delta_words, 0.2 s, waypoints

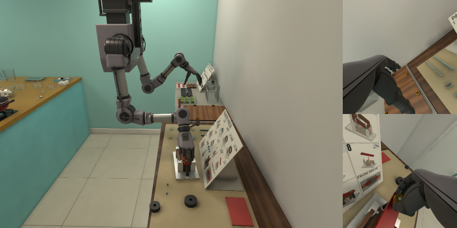R 92 650 883, 1 100 0, 15 0 -99, 22, tips 14 27 124, 22 63 125, 5 66 126, -12 43 56, -28 40 50. L 163 452 1559, 0 100 0, -100 0 4, 96, tips 15 12 123, 26 -105 124, 5 -106 125, -16 -106 122, -40 -102 103. Base. Camera 788, 0 41 91, 100 0 0

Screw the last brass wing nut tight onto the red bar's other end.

R left 3 near 1 cw 7 close 15t507519495i499494498m500490496r500499500l500500500 L left 1 down 1 near 1 tipaway 0t500500500 B500500500
